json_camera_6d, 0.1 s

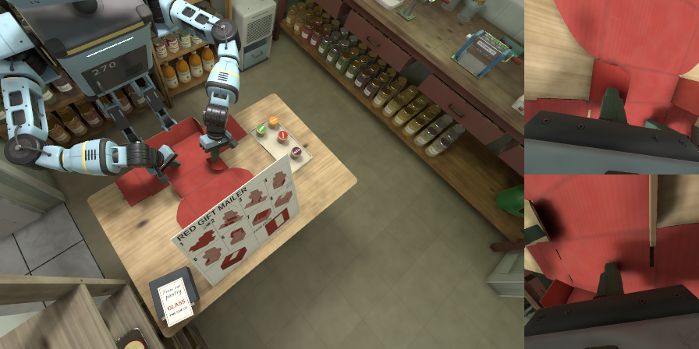R -343 -43 1005, 26 8 96, -71 69 13, 0. L -192 -63 1008, -18 67 72, -75 38 -55, 0. Base. Camera 950, 10 -40 -91
{"right": {"position": [-0.343, -0.043, 1.005], "rotation": [0.654, 0.718, -0.238, -0.710, 0.691, 0.134], "gripper": 0.000}, "left": {"position": [-0.192, -0.063, 1.008], "rotation": [0.642, 0.632, -0.433, -0.745, 0.384, -0.545], "gripper": 0.000}, "base": [0.000, 0.000, 0.000]}

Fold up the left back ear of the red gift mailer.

{"right": {"position": [-0.344, -0.042, 1.014], "rotation": [0.655, 0.721, -0.229, -0.713, 0.689, 0.130], "gripper": 0.000}, "left": {"position": [-0.198, -0.054, 1.019], "rotation": [0.645, 0.634, -0.427, -0.753, 0.432, -0.497], "gripper": 0.000}, "base": [0.000, 0.000, 0.000]}
